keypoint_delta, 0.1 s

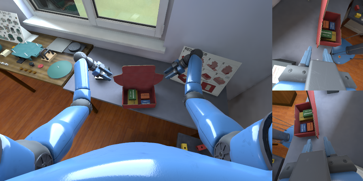R 227 662 527, -64 76 -8, -9 3 100, 41. L -192 662 511, 64 77 -3, -1 -3 -100, 40. Base. Head -2 59. Camera 867, 0 86 51, 100 0 0

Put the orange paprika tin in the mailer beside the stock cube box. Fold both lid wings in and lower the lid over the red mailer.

R481521496501501502501500502 L518522498499500502499499502 B500500500
